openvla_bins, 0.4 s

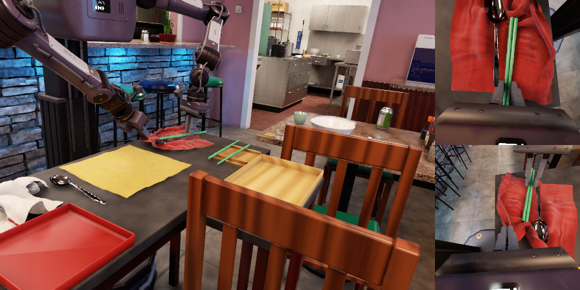R -257 -40 1116, 31 50 81, 85 23 -46, 2. L -107 -50 1206, -19 96 23, -66 -30 69, 15. Base. Camera 379, 8 -94 -33

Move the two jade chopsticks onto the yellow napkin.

128 128 128 128 128 128 8 140 125 138 128 128 128 24 128 128 128
